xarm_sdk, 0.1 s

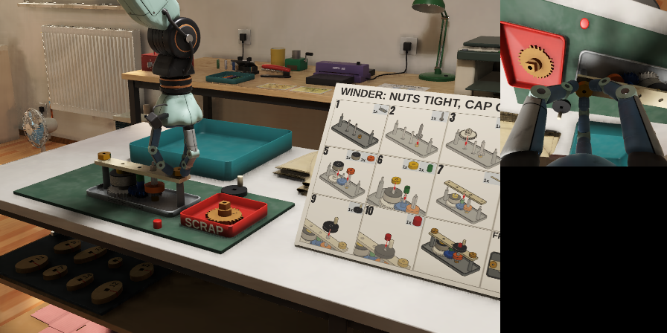R 489 -106 97, 0 1 -100, 31 95 1, 20, tips 0 -17 146, 16 8 145, -15 10 146. Base. Camera -369 -826 460, 80 52 -31, 54 -84 -1
arm.set_servo_cartesian([488.7, -106.3, 96.7, 179.3, -0.1, 162.0])
arm.set_gripper_position(120)
arm.move_thumb(0.0, -17.3, 145.8)
arm.move_index(16.5, 8.3, 145.5)
arm.move_middle(-15.5, 9.8, 146.0)
base.move(0.0, 0.0, 0.0)

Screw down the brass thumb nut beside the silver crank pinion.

arm.set_servo_cartesian([489.7, -105.6, 97.8, 179.3, -0.1, 134.5])
arm.set_gripper_position(30)
arm.move_thumb(0.0, 4.4, 133.9)
arm.move_index(-11.5, -3.7, 127.5)
arm.move_middle(11.5, -8.2, 126.1)
